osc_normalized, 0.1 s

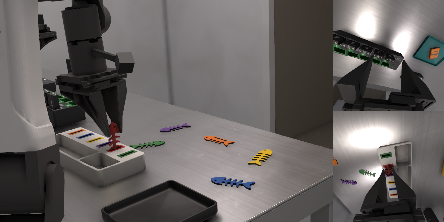R 315 -152 67, 0 -5 -100, -99 11 -1, 21. L 397 297 122, -1 4 -100, -2 100 4, 75. Camera -116 -683 292, 70 66 -29, 67 -74 -8

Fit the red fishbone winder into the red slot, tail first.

[0.005, 0.000, -0.016, 0.000, 0.000, 0.000, 0.46, 0.000, 0.000, 0.000, 0.000, 0.000, 0.000, -1.00]
